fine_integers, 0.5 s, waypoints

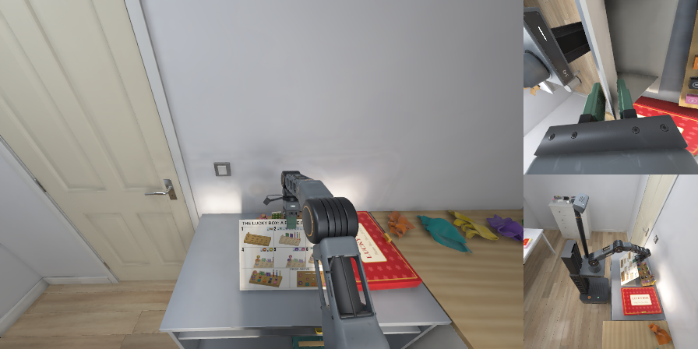R 534 50 247, -50 -1 -87, 87 2 -50, 22. Base. Camera 30 167 808, 85 1 -53, 1 -100 0
53428,5034,24742,-19121,-19520,5185,2182,0,0,0

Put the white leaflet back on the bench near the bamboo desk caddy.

53831,4934,31376,-19247,-19440,5219,6798,13,-3,0
